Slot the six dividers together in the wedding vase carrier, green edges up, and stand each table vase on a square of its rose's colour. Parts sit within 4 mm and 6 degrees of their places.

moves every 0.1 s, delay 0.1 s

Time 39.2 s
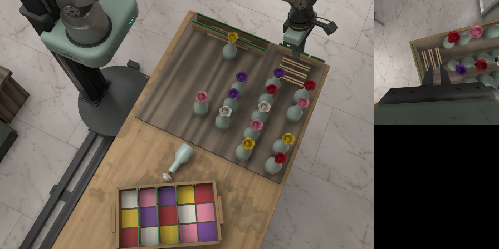C570 R585729393523596485445500417016e484656427

R526529533500492499500
R521536526500493499500
R513533517500495500500
R506526508500497500500
R501514502
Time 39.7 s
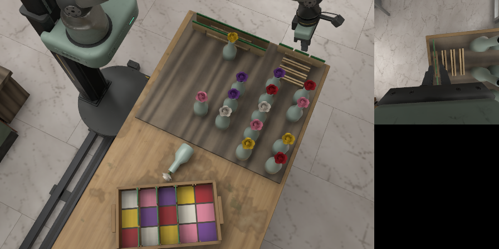C570 R596746408524596488456500410016e494671431

hold
hold
R500511500
R500522500
R500523500e503508504
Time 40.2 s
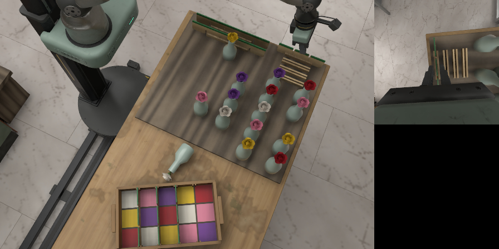C570 R596752408525596488457500410016e495672431

R499517501
R500510501
R500503500
hold
hold
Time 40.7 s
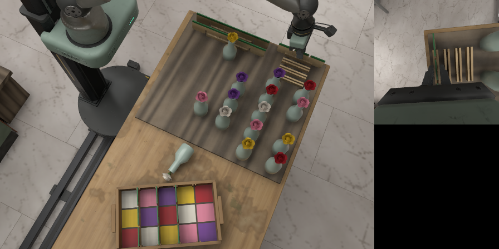C570 R596758408525596488456500410016e496675432

R500500500500500500484
hold
hold
hold
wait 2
R500487500
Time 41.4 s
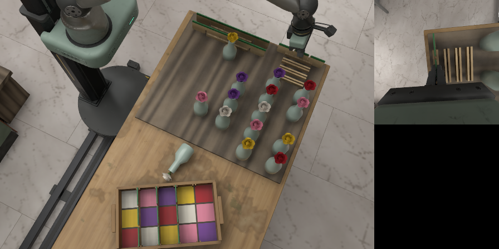C570 R596758408525596488456500410002e496675432

R500472499500501500500
R496460494500503500500
R492456487500506500500
R486455479500507500500
R481458472500508500500
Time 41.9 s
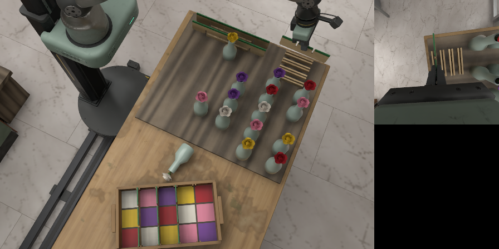C570 R594742405525596487452500412002e493668431

R477465466500509500500
R475470462500509500500
R473474459500509501500
R472478458500509501500
R471481457500509500500
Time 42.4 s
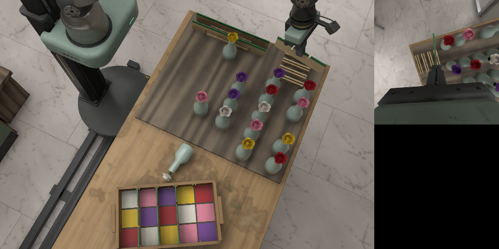C570 R581723386522596483438500421002e483655426

R471483457500509500500
R471485456500509500500
R470487456500509500500
R469490455500510501500
R470493455500510501500
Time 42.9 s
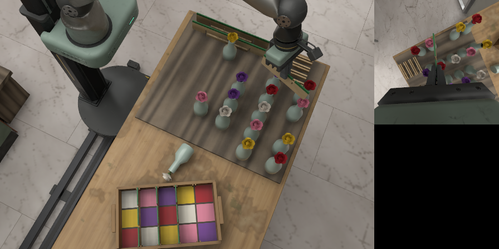C570 R565714362519596480426501433002e475647418

R470497454500509500500
R469499454500509500500
R469502454500510500500
R470506455499510500500
R470509456499509500500e498504485
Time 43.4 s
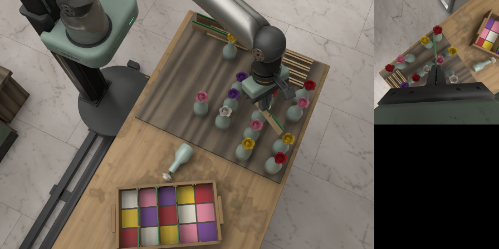C570 R547712337515596477415501448002e470646409

R470511456500509500500e500507483
R471515456500509500500
R471518457500509500500
R471520458500509500500
R471521458500509500500
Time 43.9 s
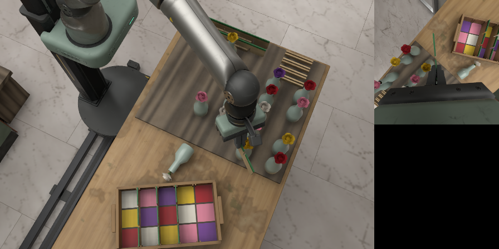C570 R531719313510596475407500464002e469650398

R472522458499509500500
R472522458499509500500
R472523459500509500500
R472525460500509500500
R474527462500508500500
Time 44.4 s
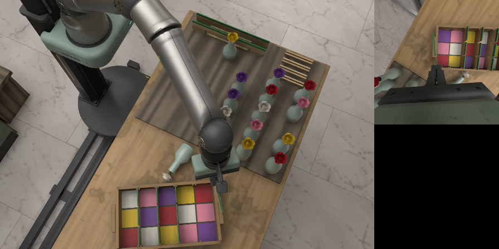C570 R514732290505596473402500481002e468659383

R476529465500508500500
R484528476499506500500
R492523488
R498512496
hold
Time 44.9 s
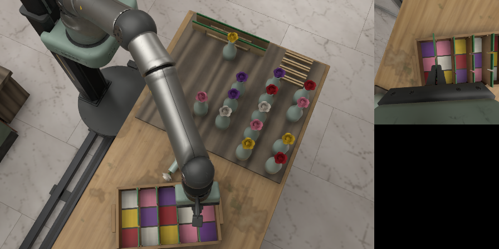C570 R504746275502596472400500492002e467671372

hold
hold
R500502501501501500500
R501505501
R501508501
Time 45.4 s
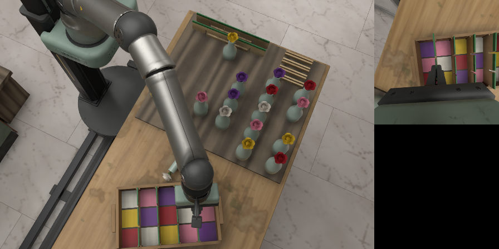C570 R504748274502596473400500493002e467672371

R500510501
R500513500
R500515500
R500514500
R500511500
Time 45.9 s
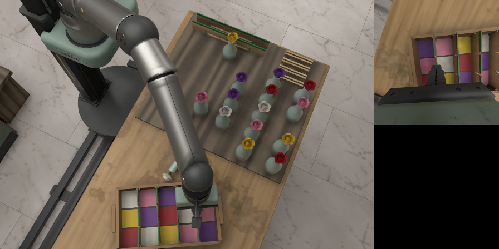C570 R504755275502596473400500493002e468674370

R500508500500500499500
R500505500
hold
hold
R500501500500500500514
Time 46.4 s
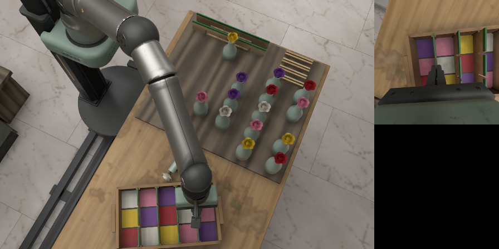C570 R504757275502596473400501493002e468675370

hold
hold
hold
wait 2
R500488501
R499476504500499500500
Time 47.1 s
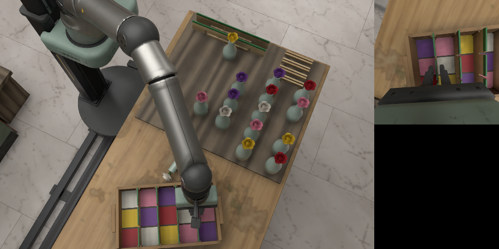C570 R504757275502596473400501493016e468675370

R496476520500495500500
R492483537501493501500
R491486547500492500500
R490489551500491500500
R488490552500490501500
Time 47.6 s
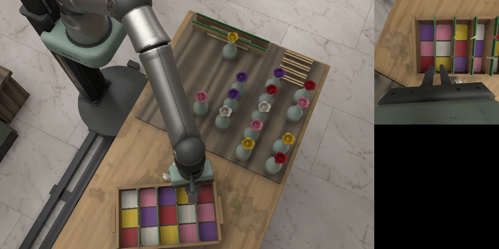C570 R501747292506596473402501482016e465658382

R488491552500491501500
R489491552501491500500
R489492552501491500500
R489492552501491500500
R489492552500491501500
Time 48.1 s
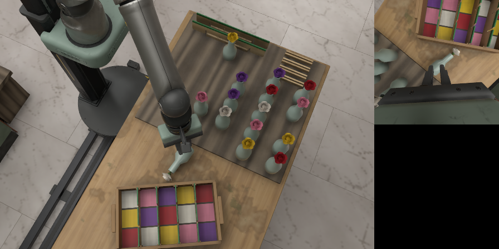C570 R494742321510596474406501465016e454638401

R489492551500491501500
R490492552501491500500
R491492552501491500500
R494493553500491500500
R498494553500490501500
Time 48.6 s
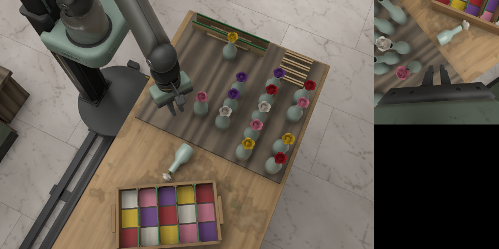C570 R489737350515596476414500449016e438626418

R502495553501490501500
R506497553501490500500
R511498553500490500500
R517500551500490500500
R522502549501490500500
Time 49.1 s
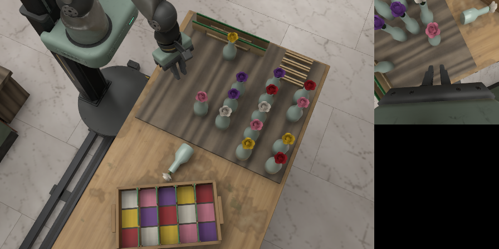C570 R493736379519596479426500433016e424621428

R527503547501490500500
R531504545500490500500
R535506541500490500500
R537507539501490500500
R538508538501491500500
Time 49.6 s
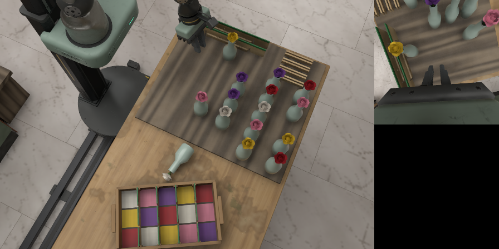C570 R510738404522596483440500420016e429622431

R537510538500491500500e531509512
R537513537500491500500
R535515535500491499500
R526516525500493499500
R515515515501496500500
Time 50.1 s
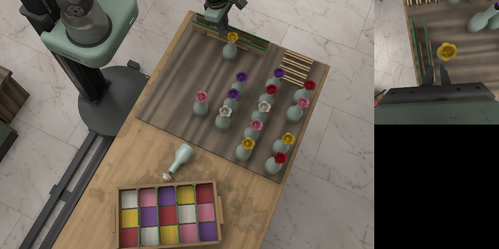C570 R530745423524596487454500411016e447627437

R507509507
R502503502500499499500
hold
hold
R500511499
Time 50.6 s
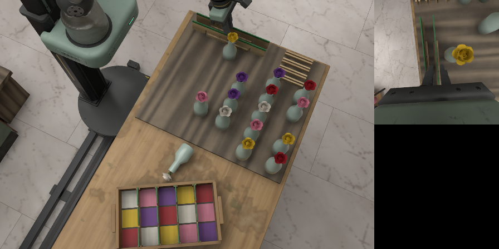C570 R533748426525596488457500410016e452630438

R499521499
R500522499
R500516499
R500509500
hold
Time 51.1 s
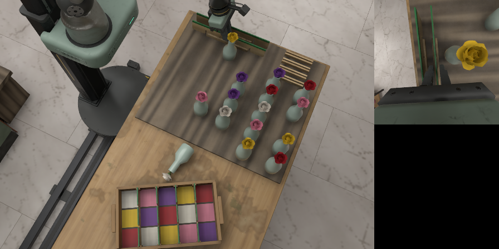C570 R532757426525596488457500410016e457633439

hold
hold
R500500500500500500484
hold
hold
hold
